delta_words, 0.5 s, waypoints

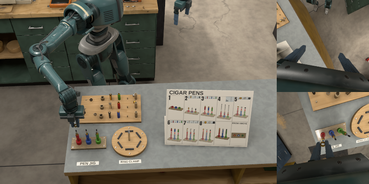R -324 1280 963, 0 100 1, 100 0 1, 15. L 225 1066 1539, 0 100 0, 58 0 81, 110. Base. Camera 1441, -1 74 68, 100 1 0

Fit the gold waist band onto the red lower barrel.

R left 2 down 11 near 9 ccw 1 close 4 L right 0 B500500500
